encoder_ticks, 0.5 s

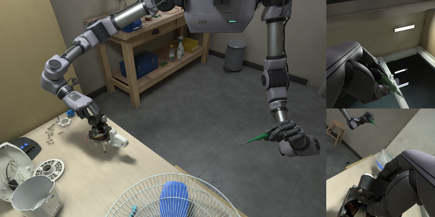R joints 2 66 80 123 -76 -85, 421 -493 210, 16 31 -94, 37 86 35, 37, tips 16 15 124, 22 66 126, 5 68 125, -12 43 55, -28 40 51. L joints 17 8 46 -41 96 57, 503 160 245, 38 -92 4, 5 -2 -100, 2, tips 15 -33 125, 21 -58 126, 5 -42 119, -12 -43 56, -28 -41 50. Torso joints 512. Base. Camera 1027 -129 797, -76 -10 -65, -10 99 -4
2067,2800,2953,3448,1184,1077,37,16,15,124,22,66,126,5,68,125,-12,43,55,-28,40,51,2246,2135,2566,1583,3143,2700,2,15,-33,125,21,-58,126,5,-42,119,-12,-43,56,-28,-41,50,512,0,0,2048

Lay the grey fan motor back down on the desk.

1978,2859,2970,3565,1373,1067,22,18,48,115,22,52,121,4,52,119,-12,42,56,-27,40,51,2247,2134,2564,1583,3143,2699,0,19,-52,118,19,-38,118,5,-41,118,-12,-43,56,-28,-40,50,512,0,0,2048
